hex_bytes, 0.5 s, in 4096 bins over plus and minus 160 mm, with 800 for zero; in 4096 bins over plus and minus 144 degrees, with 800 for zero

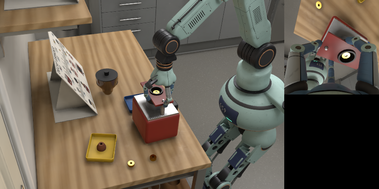R 94 795 1000, 0 100 1, -36 -1 93, 74, tips 0 -36 146, 44 24 147, -43 23 147. Base. Camera 1002, 1 61 79, 100 -2 0

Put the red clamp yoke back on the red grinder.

7F880B8197FF8017F89618007F3805800800800800800800800800800
